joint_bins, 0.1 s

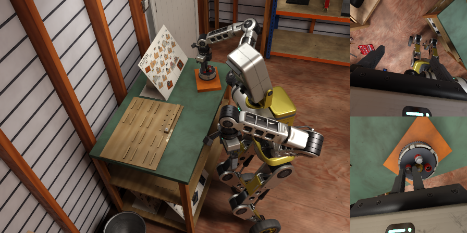R joints 52 136 -80 110 111 -65 17, 117 -584 130, 0 0 -100, -72 -70 0, 18. L joints 7 142 28 95 -31 109 -153, 283 287 466, 0 0 -100, 0 -100 0, 110. Torso joints 372. Base. Camera 550 981 1527, -9 -66 -75, -97 24 -10

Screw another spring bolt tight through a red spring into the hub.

134 127 127 128 124 124 84 42 128 128 128 128 128 128 128 255 128 128 128 128
